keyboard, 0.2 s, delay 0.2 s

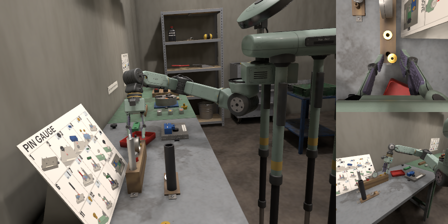R -153 344 1005, 1 93 -36, -100 0 -2, 41. Base. Camera 446, -2 25 97, 100 7 0

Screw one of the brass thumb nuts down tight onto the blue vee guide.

> f1 w1 k7
